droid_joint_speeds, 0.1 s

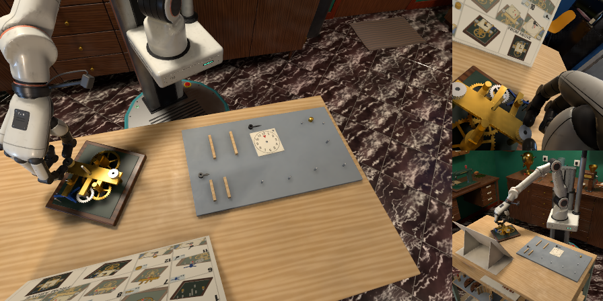R joints 56 9 115 12 23 -29, 422 -467 67, 1 0 -100, 67 -74 1, 6, tips 17 47 154, 30 84 157, 9 63 108, -14 57 97, -30 56 86. Torso joints 391. Base. Camera 870 -300 661, -38 30 -87, 55 83 5

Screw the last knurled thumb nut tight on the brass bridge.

[0.00, 0.00, 0.00, 0.00, 0.00, 0.00, 1.00, 0.017, -0.004, 0.001, -0.001, 0.005, 0.010, 0.000, 0.000, 0.000, 0.000, 0.000, 0.000, 0.000, 0.000, 0.000, 0.000, 0.000, 0.000, 0.00]
